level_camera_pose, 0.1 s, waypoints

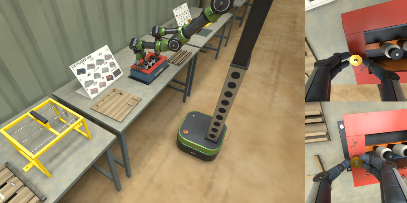R 63 870 1630, -5 100 -8, -54 -10 -83, 24, tips 0 -22 144, 12 18 145, -12 20 146. L -100 870 1373, -7 100 -7, 74 10 67, 30, tips 0 24 145, 12 -23 147, -12 -23 146. Base. Camera 1846, 1 68 73, 100 -1 0
R516717658495600492446490417024t500500500i500500500m500500500 L475717593493600493574510567030t500500500i500500500m500500500 B500500500

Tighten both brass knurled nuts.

R516718658503600491526491404023t500500501i500498500m500499500 L475717593500600491500509600030t500499500m500501500 B501500500
